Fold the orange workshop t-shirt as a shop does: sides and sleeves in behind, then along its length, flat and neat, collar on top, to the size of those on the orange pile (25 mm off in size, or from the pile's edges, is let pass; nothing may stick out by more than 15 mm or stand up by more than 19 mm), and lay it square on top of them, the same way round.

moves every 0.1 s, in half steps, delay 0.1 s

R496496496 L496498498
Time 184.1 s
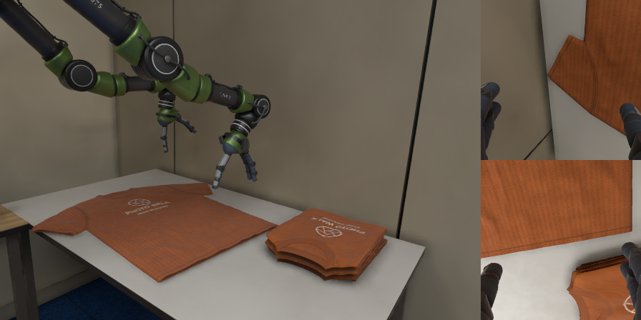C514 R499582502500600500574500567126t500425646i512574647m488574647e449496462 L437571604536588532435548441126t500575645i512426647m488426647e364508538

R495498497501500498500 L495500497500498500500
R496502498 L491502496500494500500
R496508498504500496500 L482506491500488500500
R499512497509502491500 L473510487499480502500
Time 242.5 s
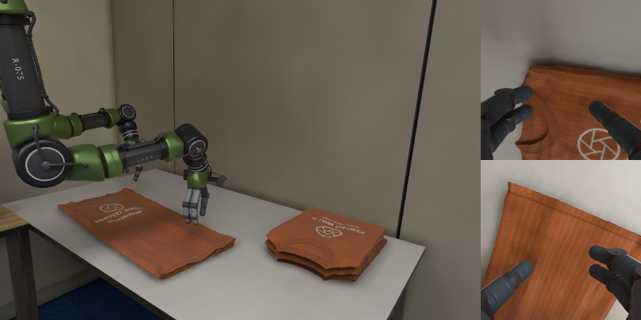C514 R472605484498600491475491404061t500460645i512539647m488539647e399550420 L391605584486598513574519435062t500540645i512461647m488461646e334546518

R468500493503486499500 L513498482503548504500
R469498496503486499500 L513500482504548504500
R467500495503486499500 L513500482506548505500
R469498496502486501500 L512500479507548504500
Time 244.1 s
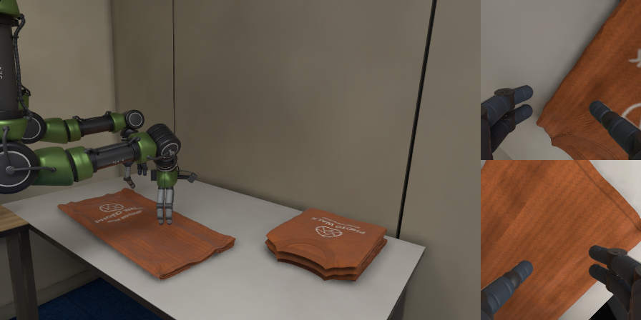C514 R450605483501600495507495400061t500460645i512539647m488539647e387550409 L402606573511591539476541412062t500540645i512461647m488461646e334548510

R462498501500486500500 L515502478508548497500
R461498503502486501500 L517502479506548496500
R461500503502484501500 L519502480504548497500
R460500505502484501500 L519502480504548497500
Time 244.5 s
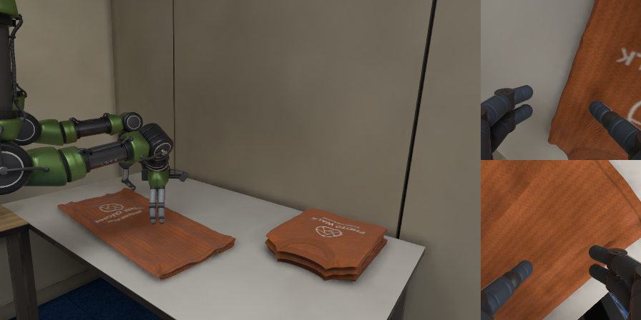C514 R444604483501600496515496401061t500460645i512539647m488539647e385550407 L405606569523589539454545424062t500540645i512461647m488461646e332548507

R457500506502484501500 L520502478501548498500
R455500505502484501500 L520502477500548500500
R454500506502482501500 L523502476499548502500
R454502508502482501500 L526502475498550504500
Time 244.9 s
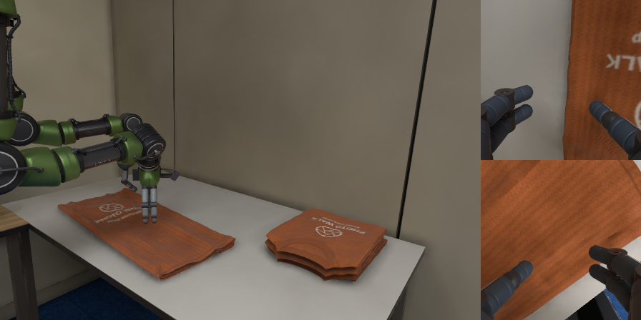C514 R437605484501600497524497403061t500460645i512539647m488539647e384550404 L409607566534588532435547440062t500540645i512461647m488461646e332549507

R453502510504480502500 L526502475497548505500
R451504509504480502500 L526502475497548505500
R450504511502480501500 L529500474497548505500
R448506510502480501500 L529500472496548507500
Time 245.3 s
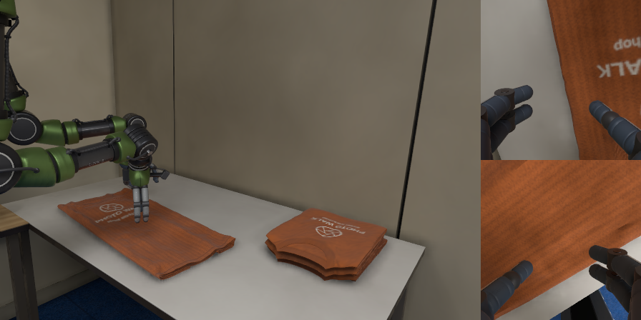C514 R429605486501600498535498406061t500460645i512539647m488539647e383549402 L414608562540590520420544460062t500540645i512461647m488461646e335548508

R449506513502480501500 L529500472498548508500
R449506513502480501500 L529500472497548510500
R450506515502480501500 L529502472497548510500
R450508515502482501500 L531500473499548511500
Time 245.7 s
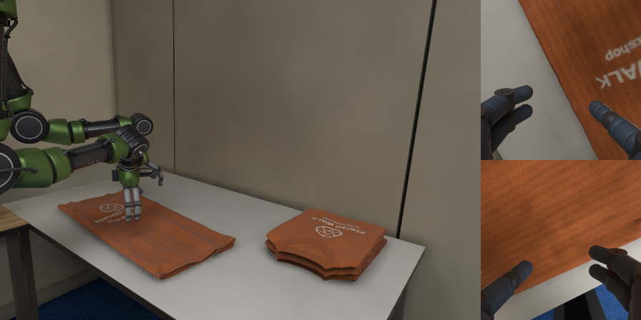C514 R421606488501600499546499411061t500460645i512539647m488539647e383549400 L419608557539592508410540483062t500540645i512461647m488461646e339547509

R450508515502482501500 L531502473499546511500
R453508515502482501500 L531502473501546512500
R454508515502480501500 L529504472503546513500
R456508516502480501500 L530504475503548513500
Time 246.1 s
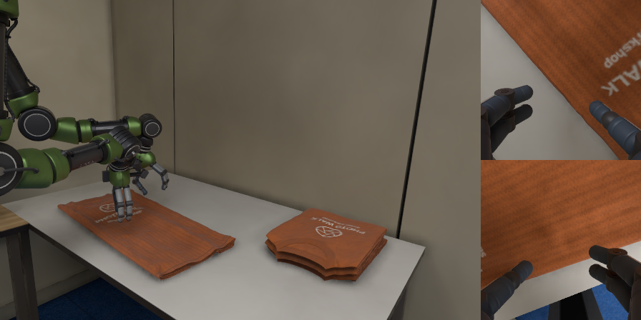C514 R413608491501600500555499416061t500460645i512539647m488539647e385549399 L424609552534594497406534508062t500540645i512461647m488461646e346545511

R458508517502482501500 L530504475504546515500
R458510517500484500500 L530504475505546516500
R460512518500484500500 L530506475509544518500
R462512519500484500500 L530508475510544521500
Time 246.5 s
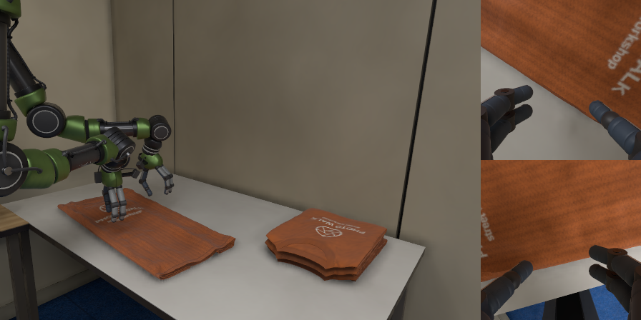C514 R406609494501600500564500423061t500460645i512539647m488539647e387549400 L429610548524597491410526534062t500540645i512461647m488461646e353542511

R463512517499484502500 L529510477512542521500
R465512516499484502500 L527510478511538519500
R471510514500486500500 L523508480513534515500
R477508511502490501500 L517506484510526512500
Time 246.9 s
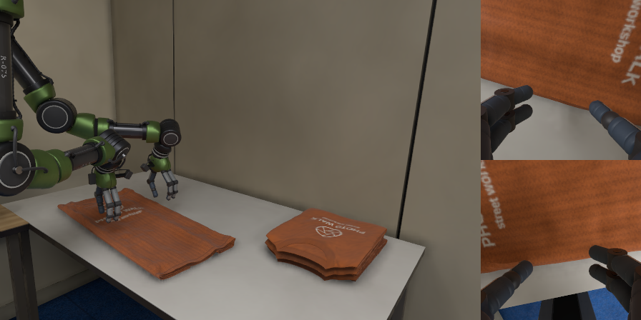C514 R400612497500600500570500429061t500460645i512539647m488539647e389550402 L434612544510599492419513557062t500540645i512461647m488461646e362538511

R483506507502494501500 L512502490507518508500
hold
hold
hold
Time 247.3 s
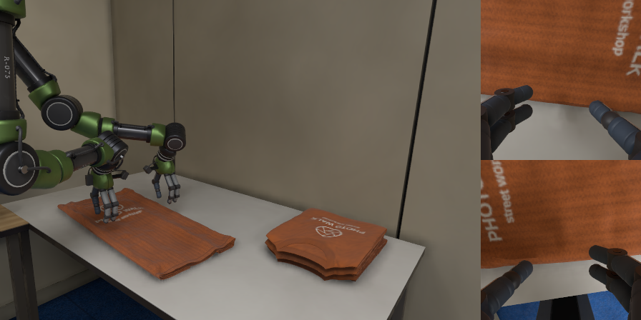C514 R397613499500600500574500432061t500460645i512539647m488539647e389550403 L436612542504600496426505567062t500540645i512461647m488461646e366536509

L498500499
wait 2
R498500499 L498500499
R498502499 L498502499502500501500
R498506499 L498506499
R498510499 L499510497504500502500
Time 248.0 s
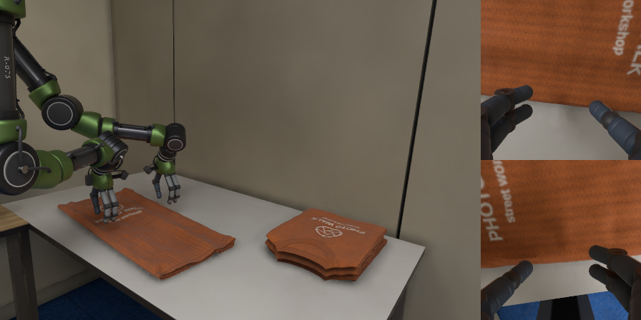C514 R397613499500600500574500432061t500460645i512539647m488539647e389550403 L436613542504600496426505567062t500540645i512461647m488461646e366536509

R500516500498500499500 L499516497
R501520498 L499520497503500504500
R501524498 L498524499503500504500
R499526497 L500526500503500504500
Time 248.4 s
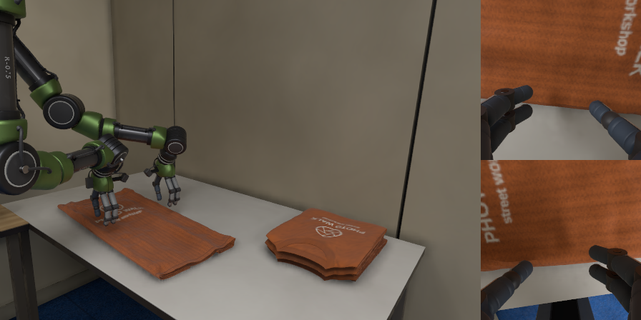C514 R397615499500600500574500433061t500460645i512539647m488539647e389550404 L436615542502600498426503567062t500540645i512461647m488461646e368535509

R498526499 L498526499504500502500
R498526499 L498528499504500502500
R498528499 L498526499
R498528499 L498526499
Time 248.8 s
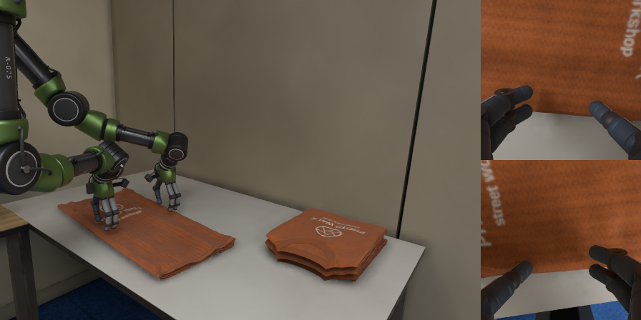C514 R397620499500600500574500433061t500460645i512539647m488539647e390550404 L436620542501600500426501567062t500540645i512461647m488461646e371532510

R498528499 L498526499
R498524499 L498524499
R498520499 L498520499
R498516499 L498516499
